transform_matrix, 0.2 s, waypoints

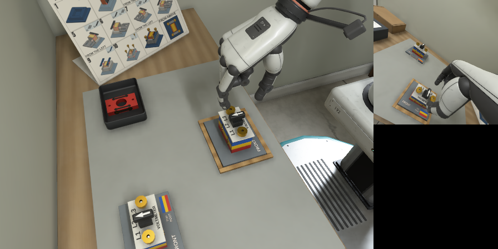R 481 -74 972, 0 0 -100, 100 0 0, 37, tips 21 26 177, 21 109 178, 9 61 100, -14 58 87, -31 57 78. Camera 712 295 1426, -15 -59 -79, -95 30 -5
matrix: 0.003 1.000 0.004 0.481 1.000 -0.003 0.003 -0.074 0.003 0.004 -1.000 0.972; gripper: 0.037; thumb: 0.021 0.026 0.177; index: 0.021 0.109 0.178; middle: 0.009 0.061 0.100; ring: -0.014 0.058 0.087; little: -0.031 0.057 0.078

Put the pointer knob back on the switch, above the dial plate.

matrix: 0.002 1.000 -0.001 0.465 1.000 -0.002 0.004 -0.074 0.004 -0.001 -1.000 0.992; gripper: 0.038; thumb: 0.021 0.025 0.177; index: 0.021 0.107 0.178; middle: 0.009 0.062 0.104; ring: -0.014 0.057 0.094; little: -0.031 0.057 0.082
